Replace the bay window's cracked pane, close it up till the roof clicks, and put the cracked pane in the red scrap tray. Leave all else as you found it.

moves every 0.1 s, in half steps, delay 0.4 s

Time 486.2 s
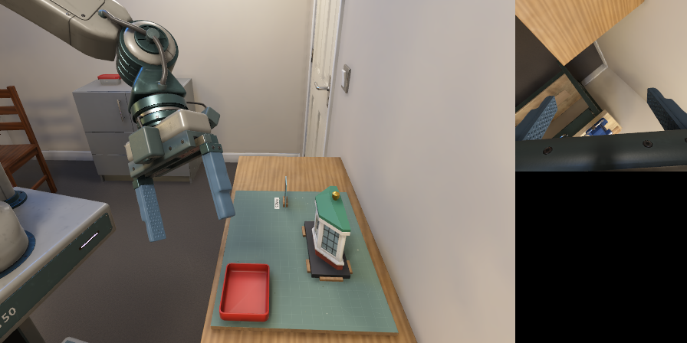C530 R482564324527578443577447464110e389476354

R572544616550544484500e562536533
R561536602542538487500e551532533
R549528584535532491500e540528529
R538522566525526495500e529524523
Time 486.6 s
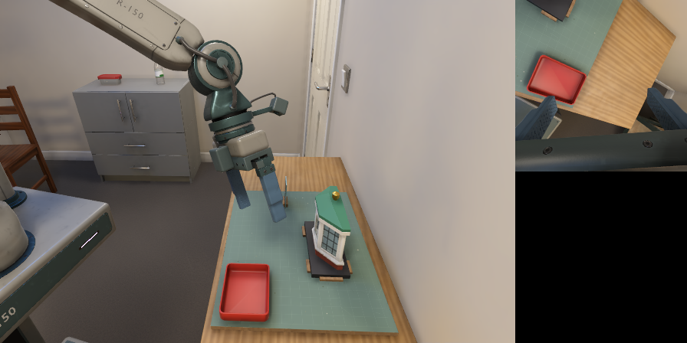C530 R502580353528593475542465416110e409484358

R523514544518518496500e517516515
R511506522509508496500e507506507
R503500505e502500502
hold
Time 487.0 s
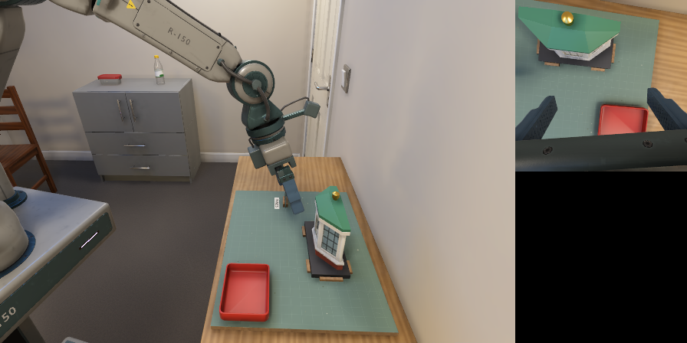C530 R516588376532595496511492401110e421491365

hold
hold
R500500500
R500500500500500500460
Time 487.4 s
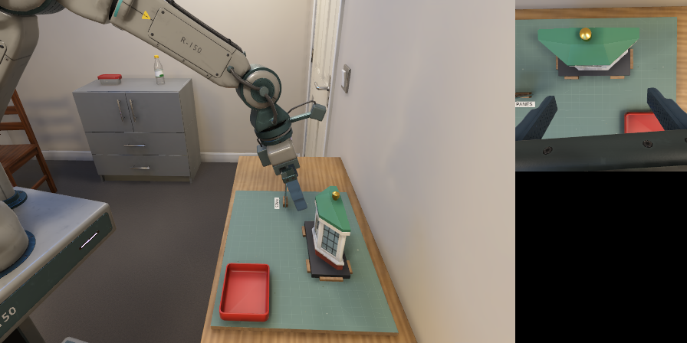C530 R520590383534594501503500400110e424493368

R506498501500496500460
R513496502500490500460
R525496503502480500460
R538496505502472498468
R544494507502468498500
R545496509502466498500
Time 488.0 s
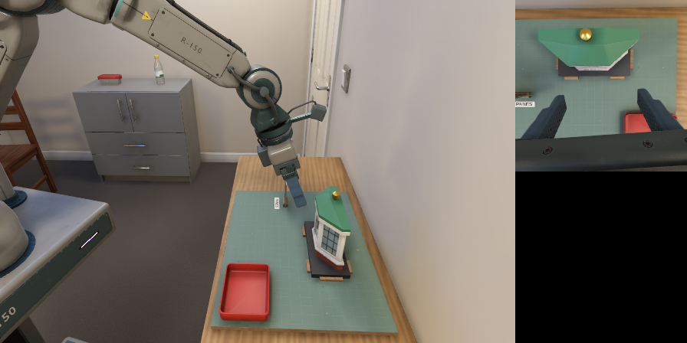C530 R520590383534594501504500400072e424493367

R544500507502466498500
R546502507500466498500
R544508507499466496500
R538516509501466496500
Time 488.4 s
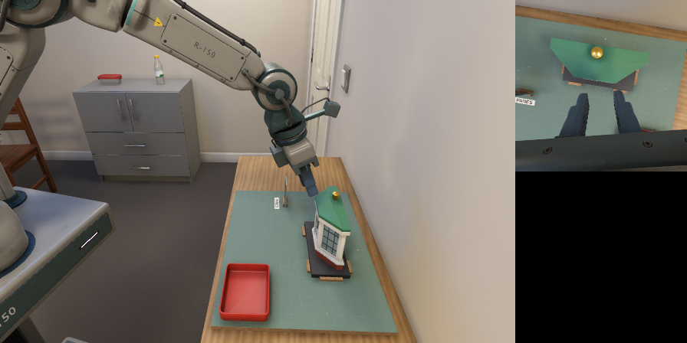C530 R527589384534594509523501403030e429497363

R527524505502472498500
R519530502502478500500
R509528504502486498500
R502522502500494498500
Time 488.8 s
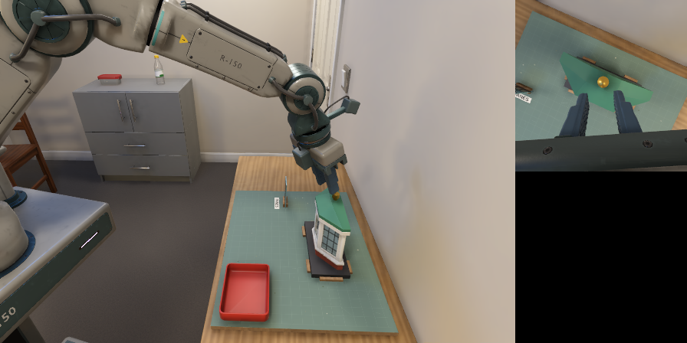C530 R537590386532593518547500412030e438505357

R500510500
hold
hold
R498500500500500500470
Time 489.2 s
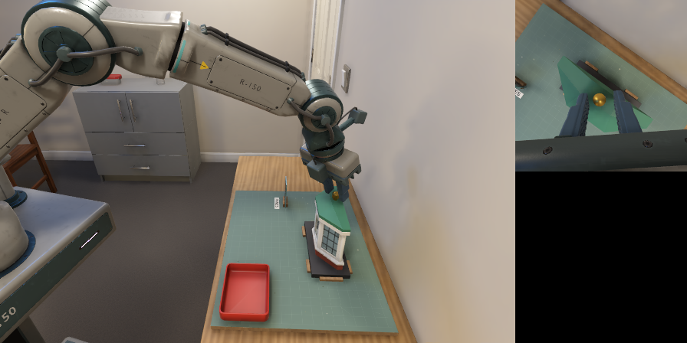C530 R542596387530592524562501421030e444512353

hold
hold
hold
R502498498
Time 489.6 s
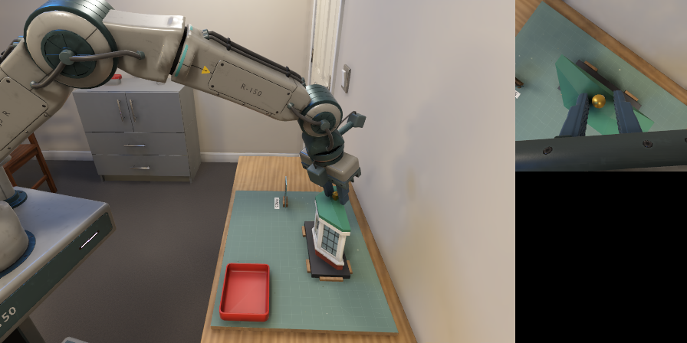C530 R542597387530592524562500422030e444512353

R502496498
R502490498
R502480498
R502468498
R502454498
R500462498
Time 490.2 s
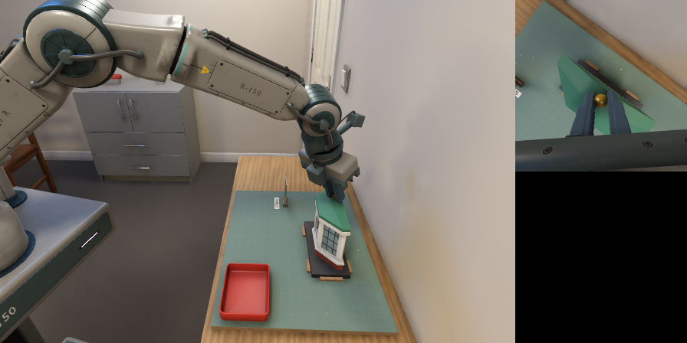C530 R541597387530592524563500422015e444512353

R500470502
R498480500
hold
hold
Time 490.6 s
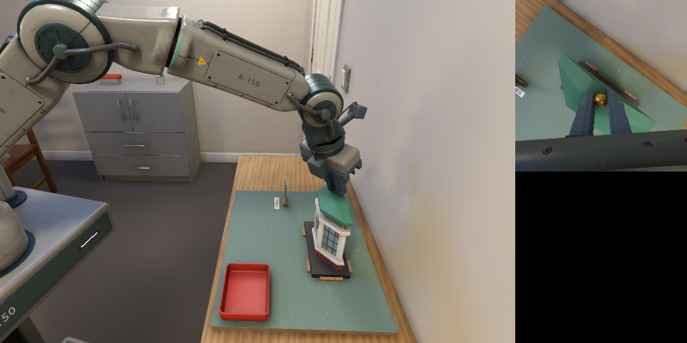C530 R542593387530592524562500422015e443510353

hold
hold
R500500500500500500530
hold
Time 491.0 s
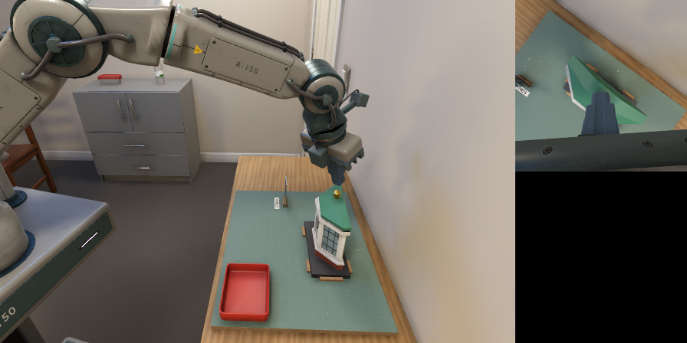C530 R542587387530592524562500422000e441509353

hold
hold
R500502500
R500512500497500496500
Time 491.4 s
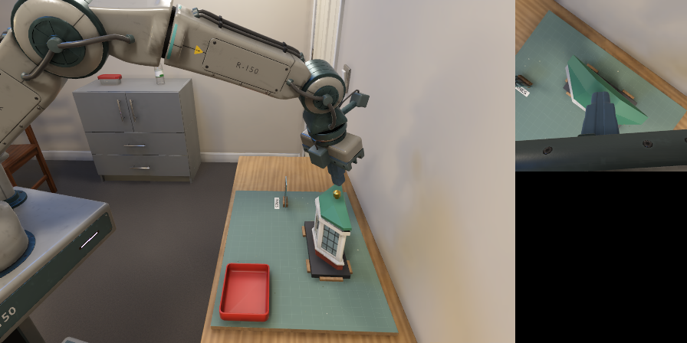C530 R542587387530592524562500422012e442509353

R500524500495500493500
R500532502494500491500
R502534502495500493500
R502526500
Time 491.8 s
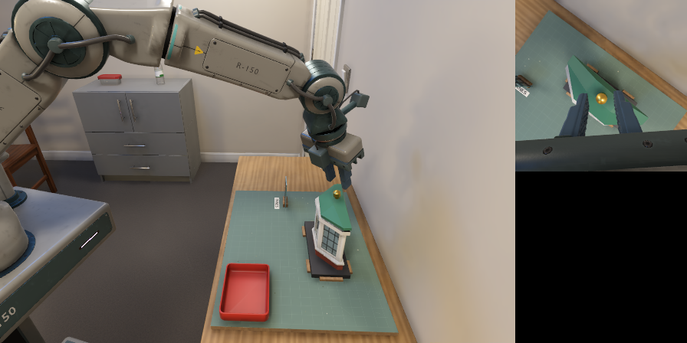C530 R542588387530592524562500422030e442509353

R500516500
hold
hold
R500500500500500500470
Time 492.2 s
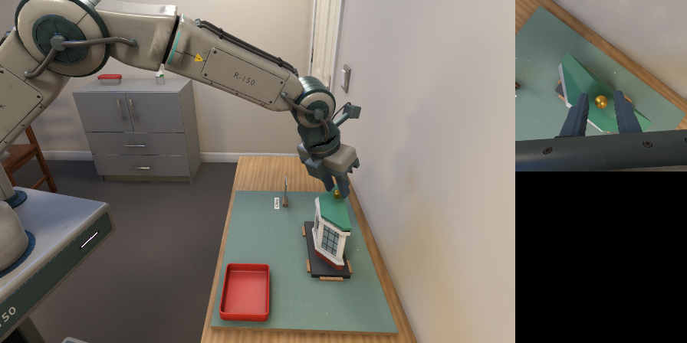C530 R542594387535591520562493422030e442509355

hold
hold
hold
hold
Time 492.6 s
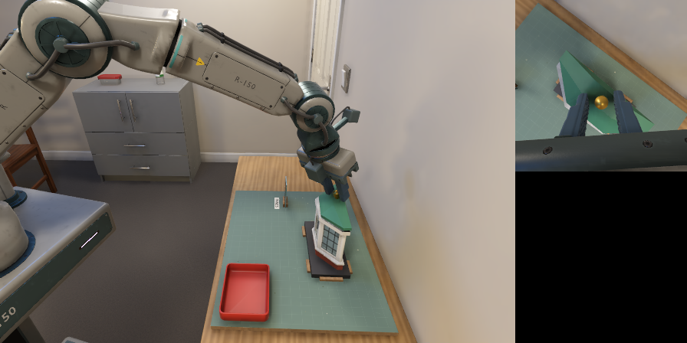C530 R542596387535591520562493422030e442510355

R500496500
R500492500
R500482500
R500474500
R500470500
R498472500
R500476500
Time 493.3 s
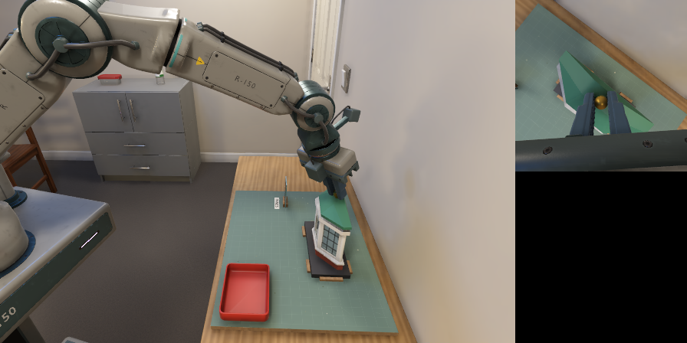C530 R542595387535591520562493422015e442510355

R500484500
R500492498
hold
hold
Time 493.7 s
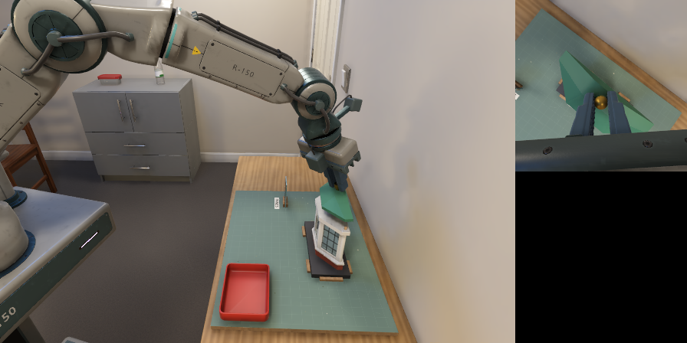C530 R542589387535591520562493422015e440508355

R500500500
hold
R489500506500498500500
R475500515498496500500
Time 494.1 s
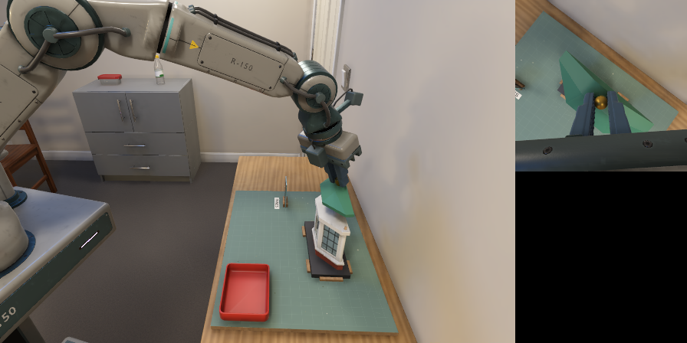C530 R542587387535591520562493422015e440507355

R455504527498492502500
R436510539499488506500
R429526545500486508500
R429544545500484508500
R436560539499484506500
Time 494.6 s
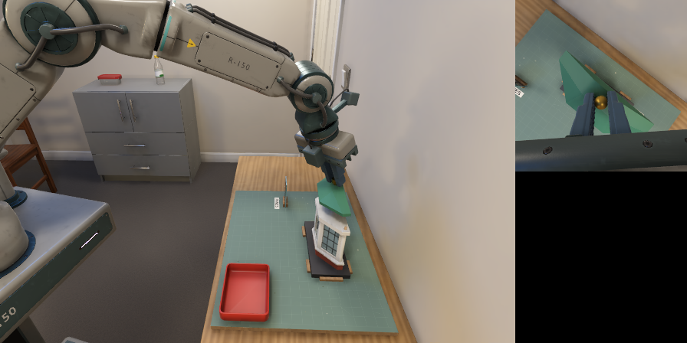C530 R540587389535592520563493423015e438505356

R447574531499484506500
R458584525500484508500
R469592518500484508500
R480592512499484506500
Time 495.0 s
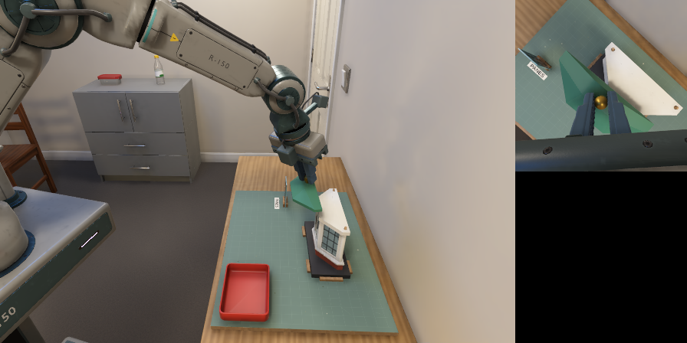C530 R525593398528593523571495430015e434501357

R487586507501486504500
R493570504501490504500
R496552501500494502500
R498530500
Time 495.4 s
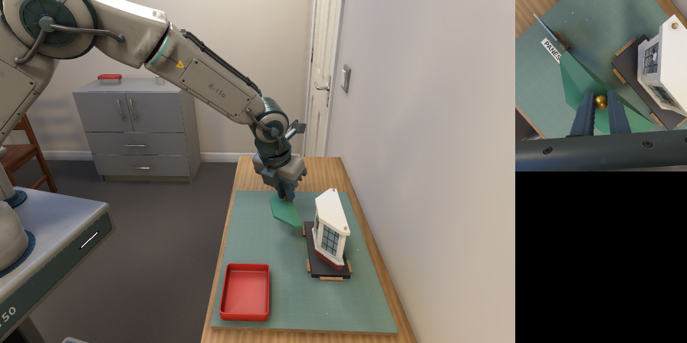C530 R515611403520595525579499439015e438505358

R498514498500500500515
R500506498
hold
hold
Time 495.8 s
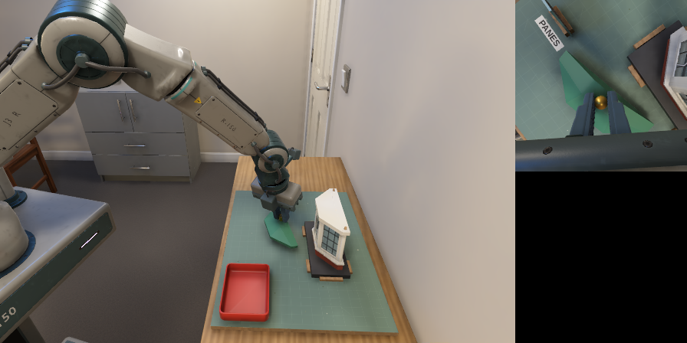C530 R514627404516595527584501446015e445514357

hold
hold
R500486500500498500500
R500470500500496500500
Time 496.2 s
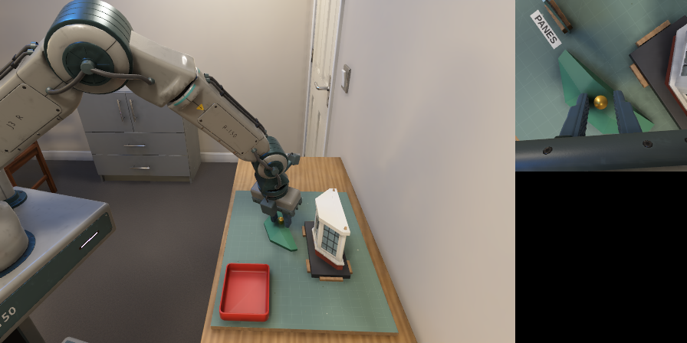C530 R513629404516595527584501446030e446515357

R502444498500490500500
R504422497500484500500
R511406492500478500500
R517402484500474500540
R531408473500474500540
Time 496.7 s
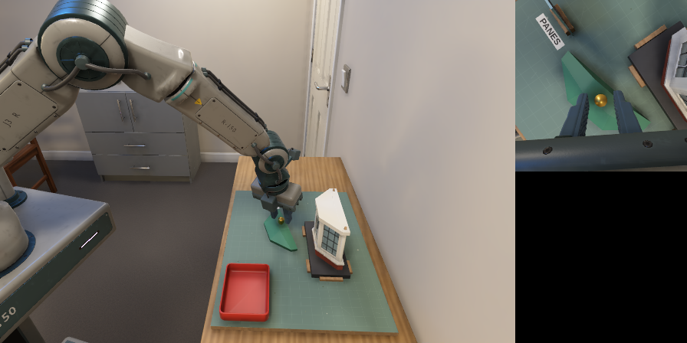C530 R514626404515595527585501447030e445513356

R544420463500474500530
R558442454500472500500
R567464446500472500500
R569496445500474500500
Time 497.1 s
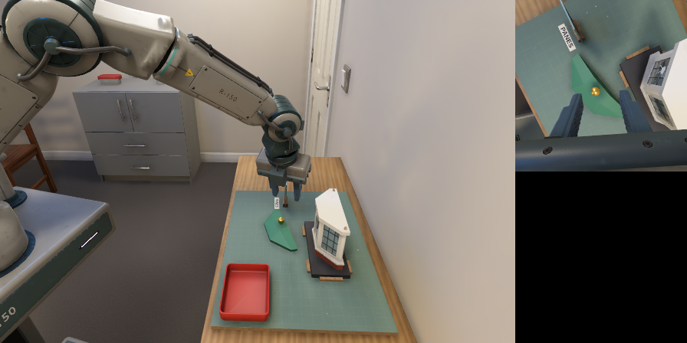C530 R517604402511595529593501463059e440508351

R563518449500478500500
R547528462500482500500
R528524478500488500500
R512514489
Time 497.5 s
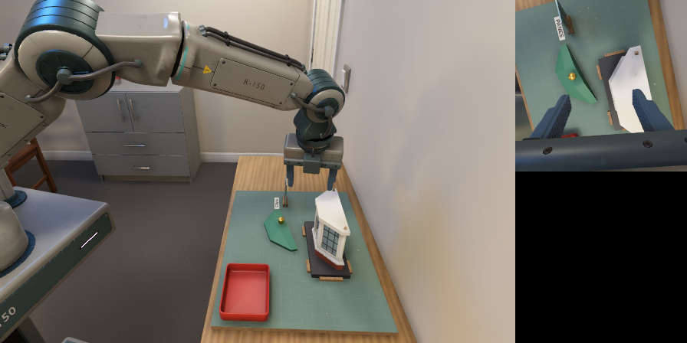C530 R530593392504595531599501483074e445514346

R504504497
hold
hold
R500506508
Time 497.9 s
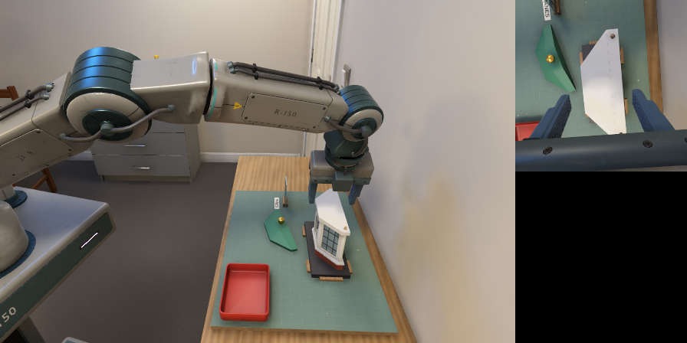C530 R539598385500595532600501495074e453528346

R501514516
R502526520500498500500
R502534518
R500528510
R498518502
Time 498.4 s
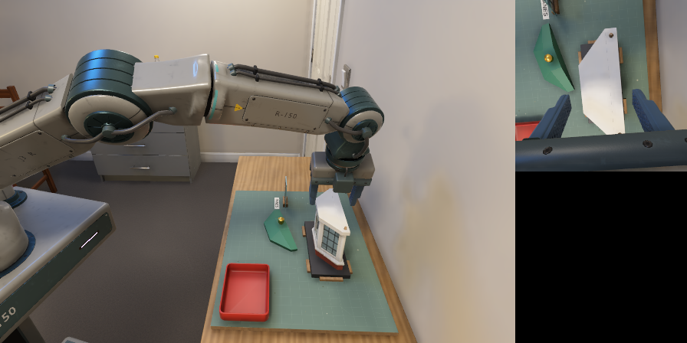C530 R539598385501595532600501495074e454529346

R500508500
hold
hold
R500498500500500500460
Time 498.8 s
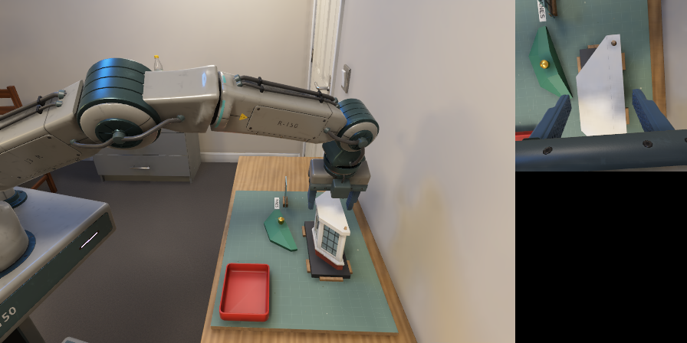C530 R539604389500595532600501496074e455532348

R500498500500500500460
R500500500500500500460
R500500500500500500490
R500500500500500500490
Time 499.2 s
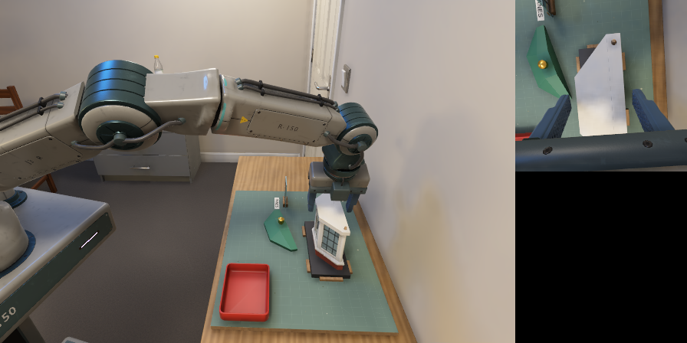C530 R539606389500595532600501496074e455533348

R500494498500500500490
R500488498
R500480500
R498474500
R498476500
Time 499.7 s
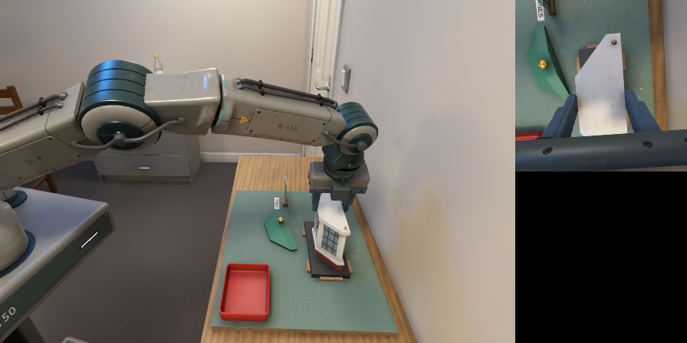C530 R539606389500595532600501496056e455533348

R500484500
R500492500
R500498500
hold
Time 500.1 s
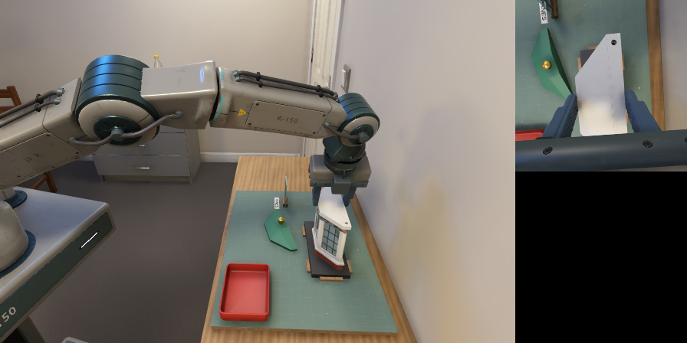C530 R539601389500595532600501496056e455531348

hold
R501486504500506500500
R500468512500512500500
R502452530500522498500
R504448550500530500500
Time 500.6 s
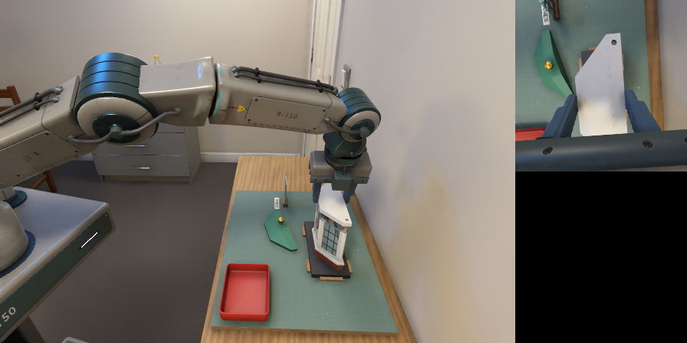C530 R539600389500595532600501496056e454531348

R506460572500534500500
R507482586500536500500
R508508592500536500500
R508530590500536500500
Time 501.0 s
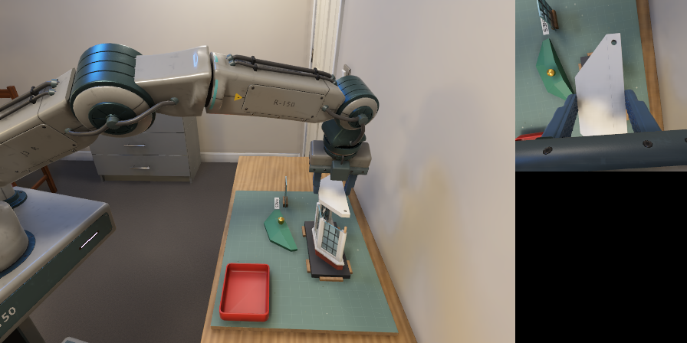C530 R539594392504595531599501486056e453527350

R509548584500538498500
R507560578500538498500
R506572568500536500500
R507580558500536500500
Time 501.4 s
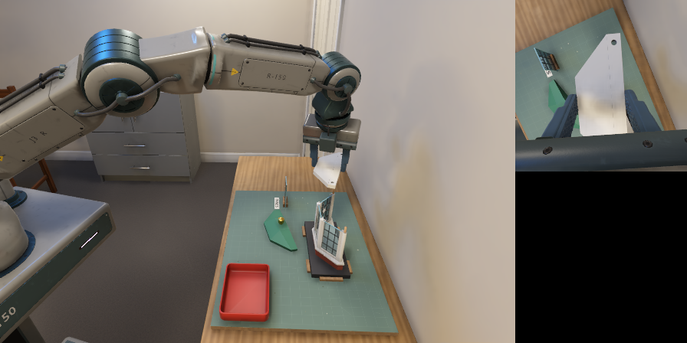C530 R540589409511595529592501461056e452525362

R505588544500538498500
R503592534500538498500
R503592524500536500500
R503588516500532500500
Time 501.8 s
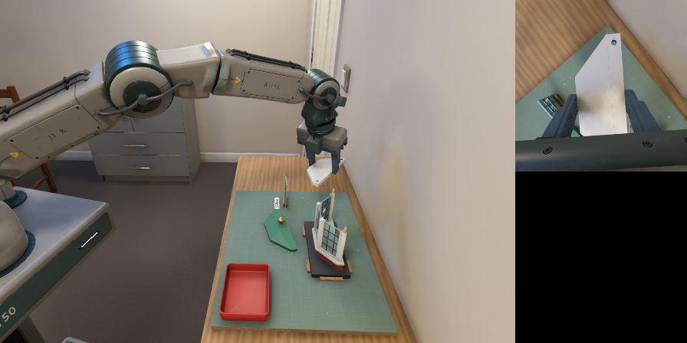C530 R542602426519595524577501437056e453531375

R502572508502524500500
R499552504502514498500
R500530500500506500500
R500516500500502500516
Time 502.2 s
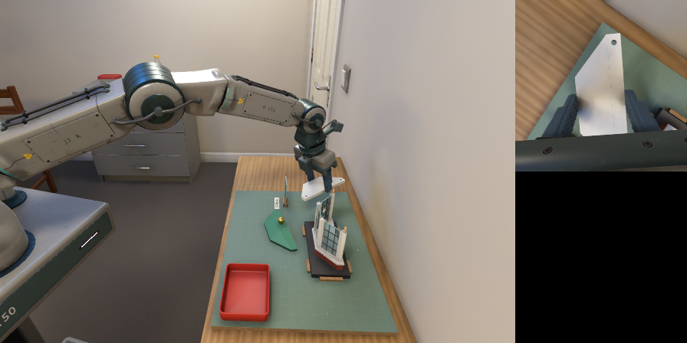C530 R543622434525595517557500418056e454541385

hold
hold
hold
hold
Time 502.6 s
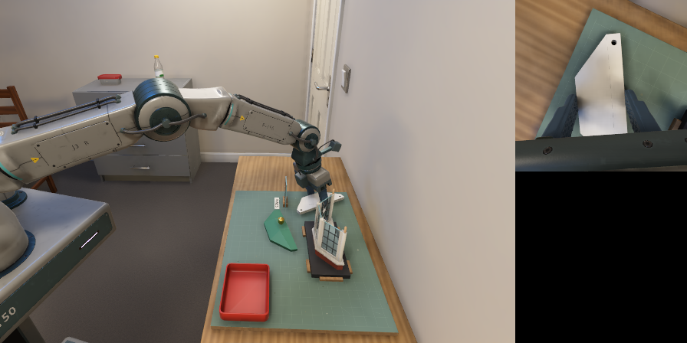C530 R543634435527595514546500411056e454548389

hold
R498490500
R498474500500498500500
R499448496500496500500
R498428492500494500500
R497412486500490498500
